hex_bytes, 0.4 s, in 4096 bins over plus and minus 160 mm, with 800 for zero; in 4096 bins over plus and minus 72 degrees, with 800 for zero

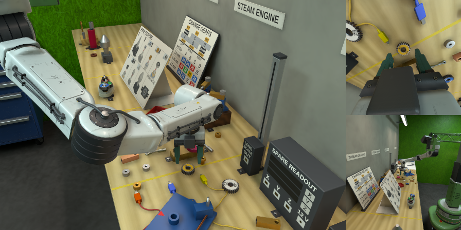R 48 627 714, 0 100 0, -100 0 -1, 61. Base. Camera 683, 0 54 84, 100 0 0

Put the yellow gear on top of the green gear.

8047F9858800800800592800800800
